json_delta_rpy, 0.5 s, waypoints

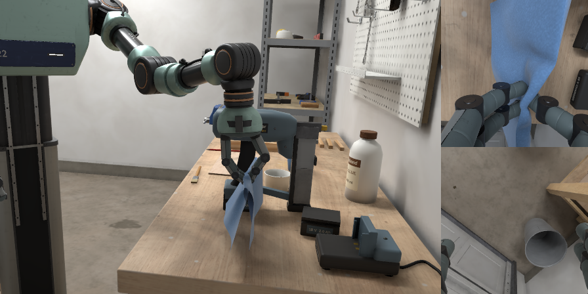R 656 -238 194, 0 0 -100, 0 100 0, 126, tips 0 -75 146, 12 74 147, -12 74 147. L 685 273 148, 6 7 -100, 66 75 9, 0, tips 0 19 144, 12 5 144, -12 5 144. Camera 1264 -231 397, -77 59 -24, 60 80 4

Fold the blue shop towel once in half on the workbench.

{"right": {"position": {"x": 0.1, "y": -0.1, "z": -0.4}}, "left": {"position": {"x": 37.9, "y": 49.2, "z": -12.5}, "rotation": {"roll": 6.0, "pitch": -5.2, "yaw": -0.3}, "thumb": {"thumb_x": 0.0, "thumb_y": -0.6, "thumb_z": -0.3}, "index": {"index_x": 0.0, "index_y": 0.8, "index_z": -0.5}, "middle": {"middle_x": 0.0, "middle_y": 0.2, "middle_z": 0.4}}}
